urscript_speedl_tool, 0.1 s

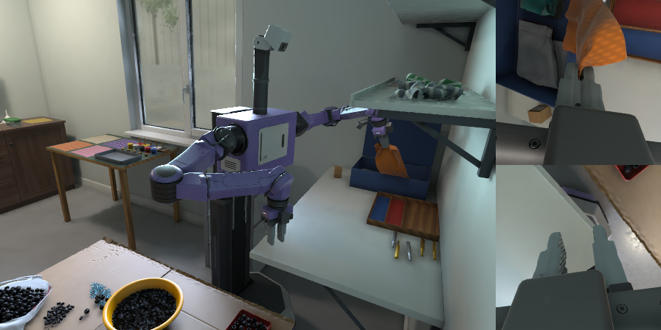R 104 560 864, 0 100 -1, -87 0 -50, 30. L 651 362 1362, 45 86 24, -47 46 -75, 3. Base. Camera 651, 1 33 94, 100 -2 0

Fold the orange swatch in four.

speedl(in_tool([0.000, 0.000, 0.000, 0.00, 0.00, 0.00]), a=5) # right
rq_move(173) # right
speedl(in_tool([-0.079, -0.017, -0.013, -0.17, 0.05, -0.02]), a=5) # left
rq_move(240) # left
set_base([0.000, 0.000, 0.00])
